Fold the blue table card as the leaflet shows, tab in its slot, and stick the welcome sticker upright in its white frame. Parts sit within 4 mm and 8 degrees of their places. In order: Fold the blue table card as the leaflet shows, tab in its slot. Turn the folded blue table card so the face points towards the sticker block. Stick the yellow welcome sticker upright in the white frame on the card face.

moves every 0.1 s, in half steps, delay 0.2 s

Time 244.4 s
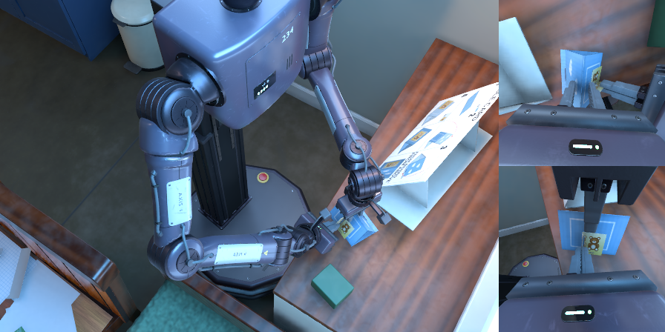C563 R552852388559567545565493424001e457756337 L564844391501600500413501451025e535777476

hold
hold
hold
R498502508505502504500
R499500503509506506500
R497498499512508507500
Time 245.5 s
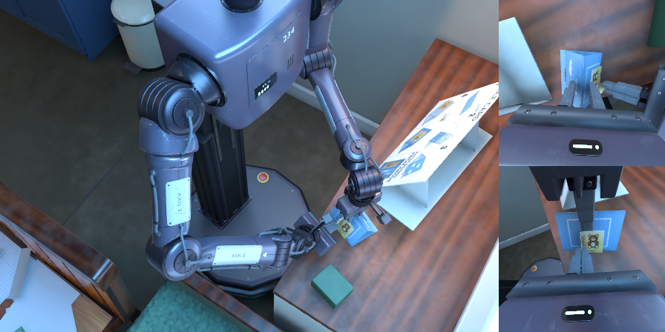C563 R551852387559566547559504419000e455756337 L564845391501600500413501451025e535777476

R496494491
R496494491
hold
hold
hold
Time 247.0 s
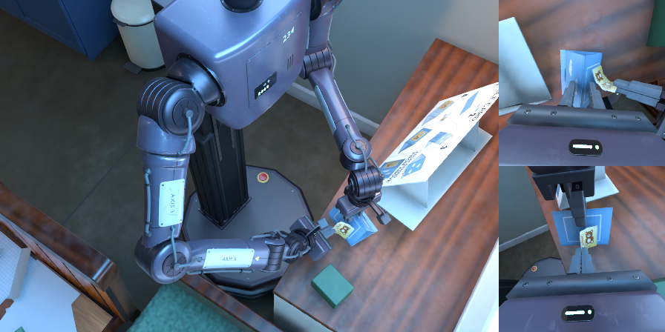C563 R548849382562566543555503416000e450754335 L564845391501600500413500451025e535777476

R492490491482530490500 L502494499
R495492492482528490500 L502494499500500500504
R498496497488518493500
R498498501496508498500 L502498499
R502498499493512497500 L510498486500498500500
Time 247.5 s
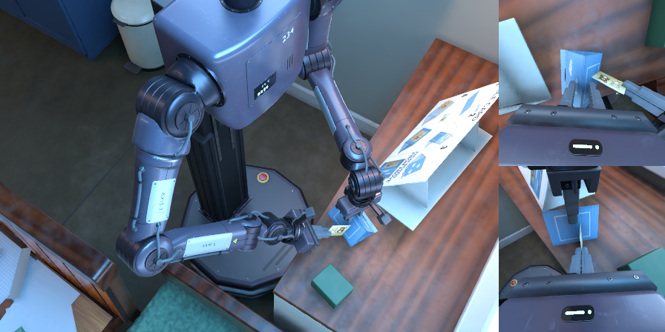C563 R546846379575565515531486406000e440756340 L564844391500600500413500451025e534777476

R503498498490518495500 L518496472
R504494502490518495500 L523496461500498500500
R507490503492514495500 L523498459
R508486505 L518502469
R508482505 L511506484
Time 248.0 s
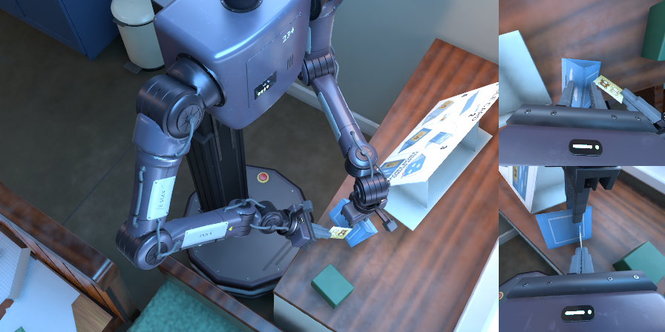C563 R546846379578563500518478404000e439759345 L567843385500600500413500450029e537777470

R506486506499500498500 L504508495
R503492505 L502506499
L499504503
hold
hold
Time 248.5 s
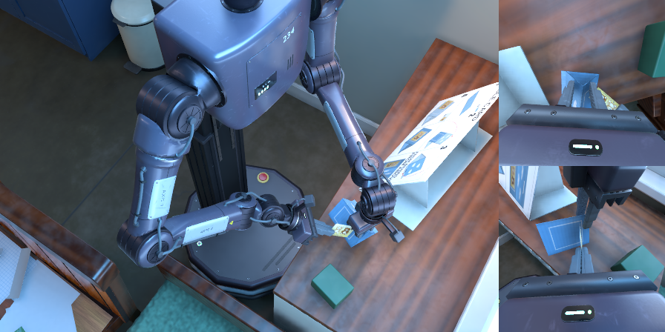C563 R548843379579561497514476404000e440760346 L570845380500600500413500450029e539776464

hold
R499498503
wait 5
L499498503
hold
R500498504
hold
hold
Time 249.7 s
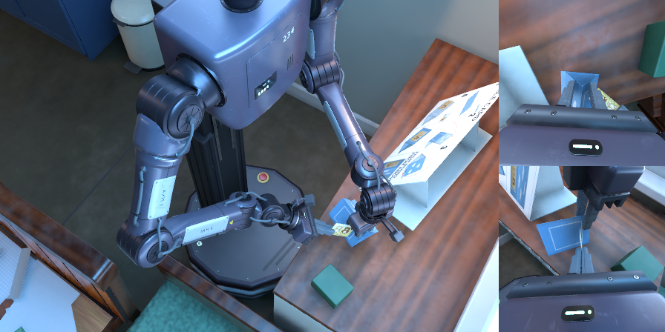C563 R548842380579561497514476404000e440760346 L570845380500600500413500450029e539776464

R503506505501506497500
R507510510500510493500
R507512522
R507510529
R510512530500502500500
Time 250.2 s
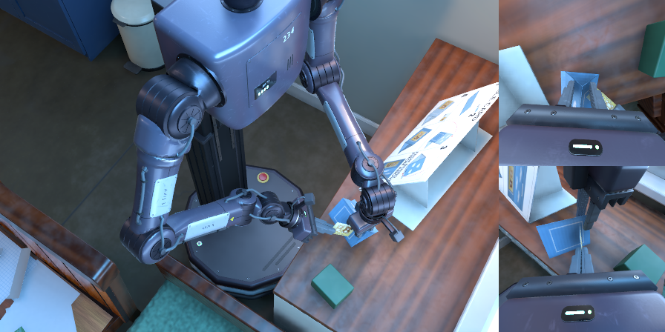C563 R549844381580559494510476403000e440762348 L570845380500600500413500450029e539776464

R511514528 L499500503
R511512524
R512510518
R511508514
R507504510
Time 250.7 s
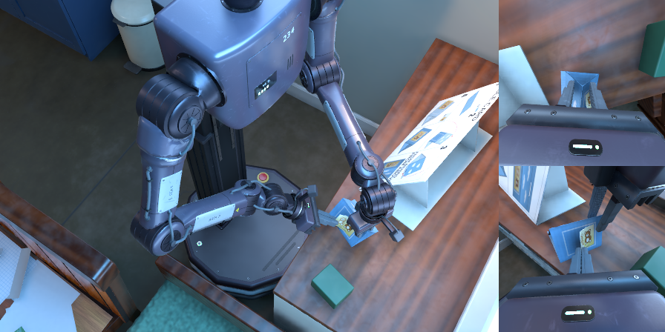C563 R552847388580559493509476403000e444767354 L570845380500600500413500450029e539776464

R504502507
R503502505
L498498501499500498497
L498498501499500498496
L499498503500500500509
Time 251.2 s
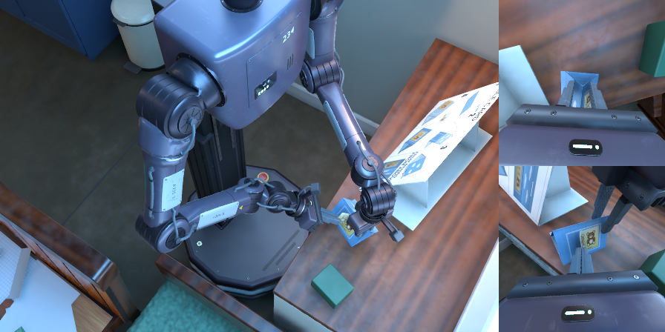C563 R554849390580559493509476403000e446768356 L570845380500600500413500450029e539776464

hold
hold
hold
hold
hold
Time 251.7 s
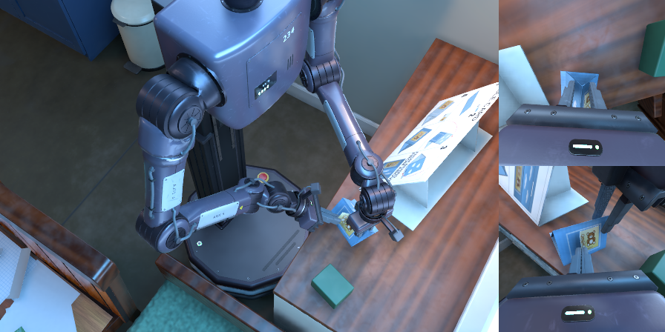C563 R554849390580559493509476403000e446768356 L570845380501600500413501450028e539776465

hold
L500496500
L500492500498500501504
hold
L498496504500500500500
L495496508
L492496517
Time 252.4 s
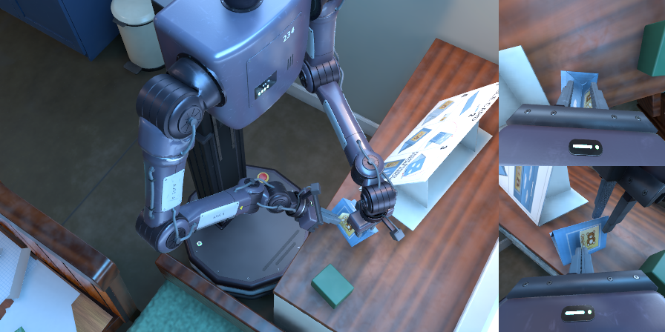C563 R554849390580559493509476403000e446768356 L570844380500600499413500450032e539776465

L483496530
L476498537
L480504532
L490508521
L495512510
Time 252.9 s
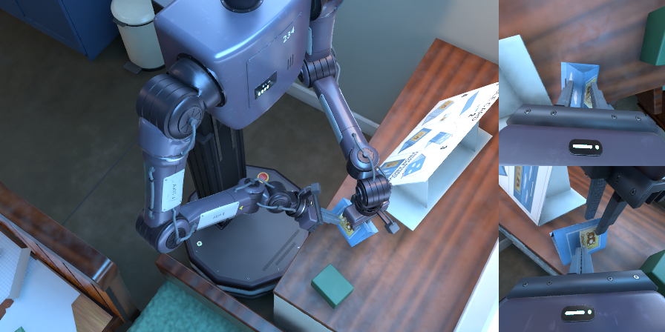C563 R554849390580559493509476403000e446768356 L567844386500600499413500450032e536777471

L498512504
L498508504
hold
hold
R498498501500500500512
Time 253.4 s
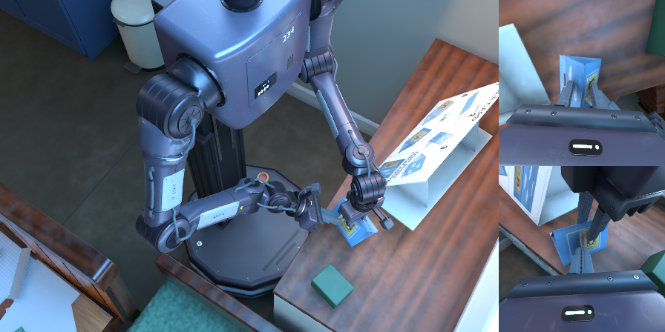C563 R554849390580559493509476403000e446768356 L565846388500600499413500450032e535777473

hold
L499502503
hold
R499498503
hold
R495496503
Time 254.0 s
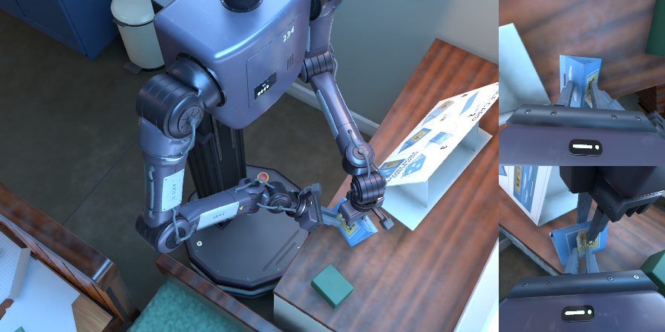C563 R554849390580559493509476403012e446768356 L565846388500600499413500450032e535777473

R489494505
R485488507503496498500
R488484510506488494500
R495488508510482489488
R506494506515476486500
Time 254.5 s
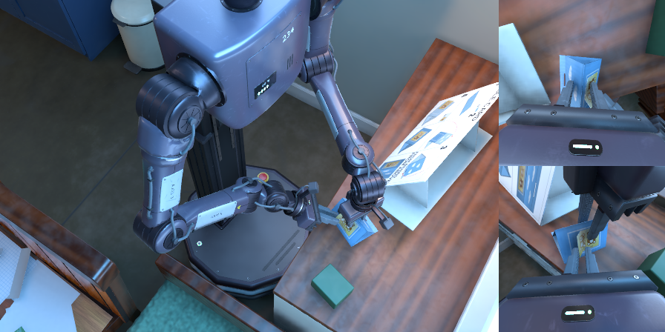C563 R552847391581559495510477403012e445767355 L565846388500600499413500450032e535777473

R511500502513476487500
R517500504511482491500
R519500507506490494500
R519502504
R513504506
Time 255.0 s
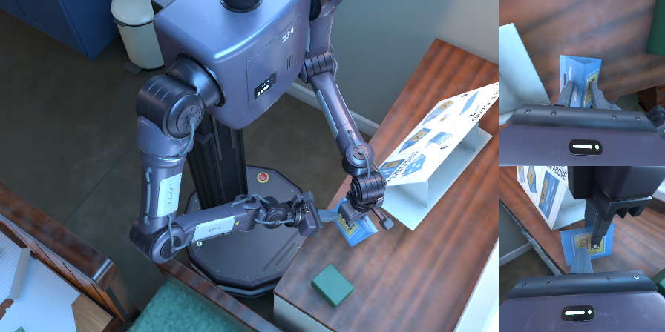C563 R554846392586549516526486405000e445764349 L565846388500600500413500450032e535777473

R512504504500500500500
R507504503
R502504499
R498510497
R492522491
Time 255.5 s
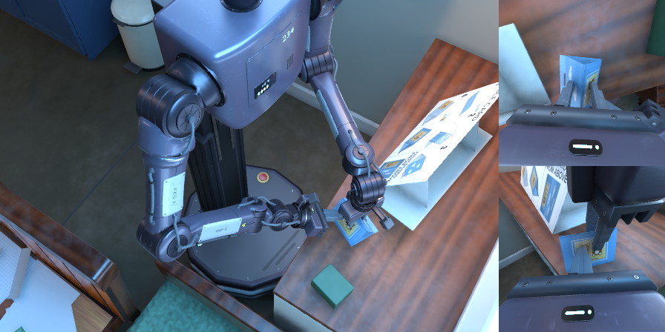C563 R557847393586548518528486405000e448765350 L566846388500600499413500450033e536777473

R494528483
R506516480497502499500
R513510468496506500500
R520504465497506499500
R522500464497506499500
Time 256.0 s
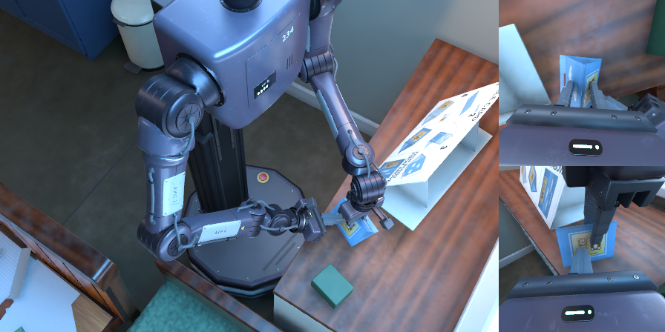C563 R556851390586548518527486405000e449765350 L566846388501600499413500450032e536777473

R523498466497504499500
R515496471
R501492483
R478486495500502500500
R457478504
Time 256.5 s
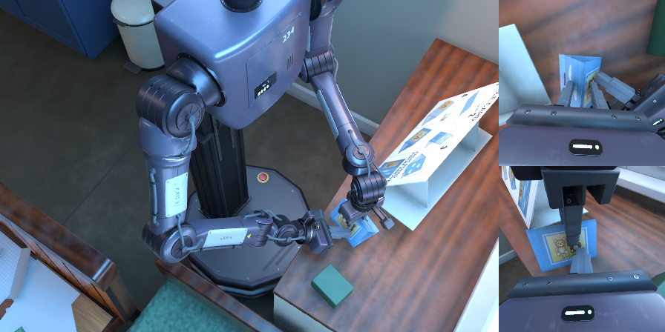C563 R561851380587547514524484404000e451765349 L566846388501600500413500450033e536777473

R457480504
R478488502
hold
hold
hold
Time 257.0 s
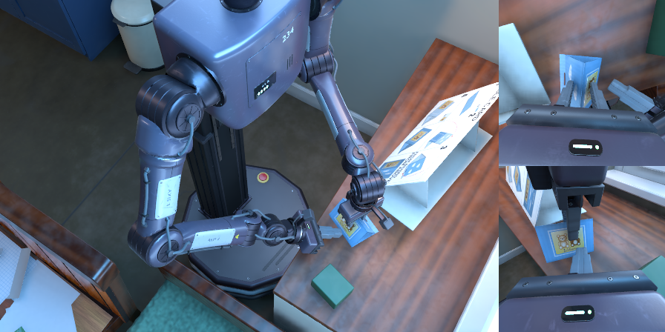C563 R554847380587547513523484404000e445762346 L565846388501600500413500450032e536777473

hold
hold
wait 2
R481486500500500500530 L501496502500500500513e511498498
R463472498 L501492502
R452468495
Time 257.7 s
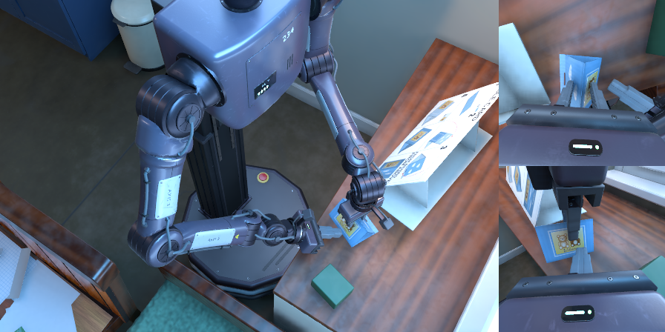C563 R554847380587547513523484404000e445762346 L565846388500600500413500450032e535777473

R450466496 L498496501
R457472499 L498494501
R472480501 L500488500
R487488501 L501470502
L501446502
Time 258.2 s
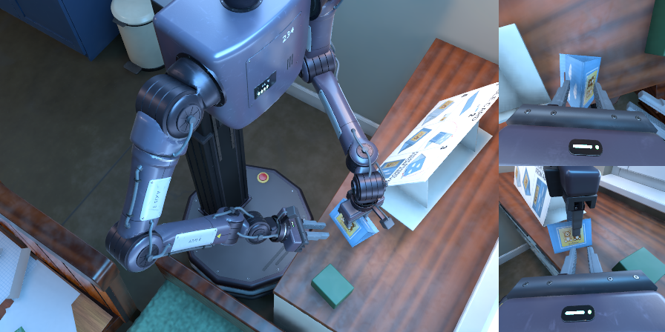C563 R542839379587548513523484404027e435754342 L565845388500600500413500450045e536777473

L499424503
L498414501
L498426501
L499448503
L499474503
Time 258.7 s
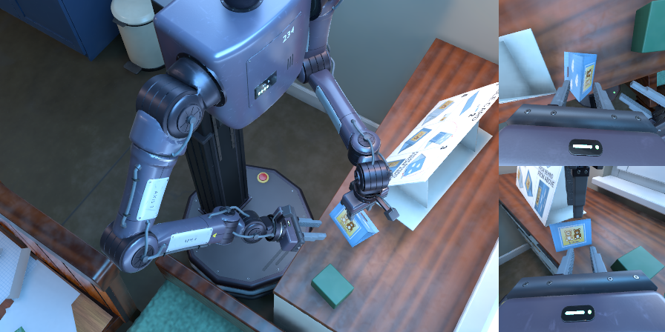C563 R541838379587547513523484404030e433753341 L565829388500600499413500450045e533777473

hold
L501498502
hold
hold
hold
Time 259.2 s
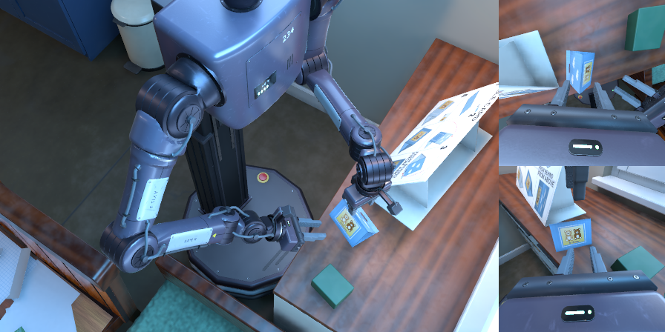C563 R541838379587547513523484404030e433753341 L565822388500600500413500450045e532777472

hold
hold
hold
hold
hold
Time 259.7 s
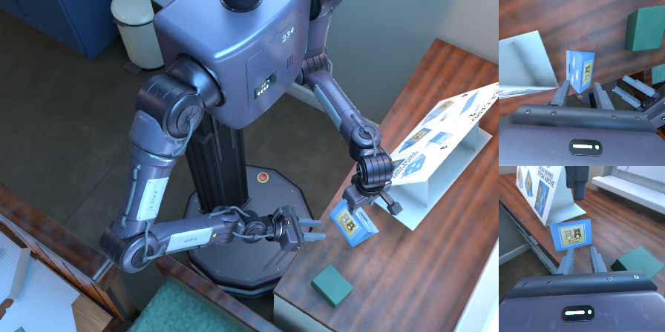C563 R541838379587547513523484404030e433753341 L565822388500600500413500450045e532777472

hold
hold
hold
hold
hold
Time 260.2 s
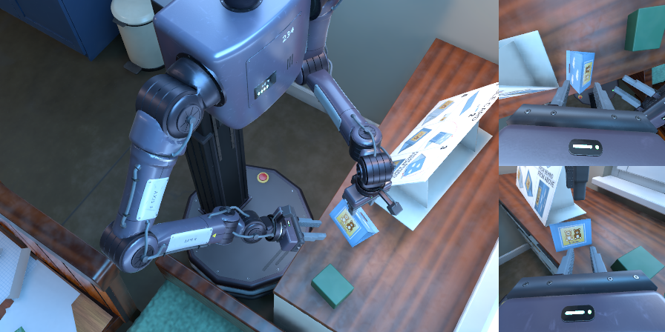C563 R541838379587547513523484404030e433753341 L565822388500600500413500450045e532777472

done
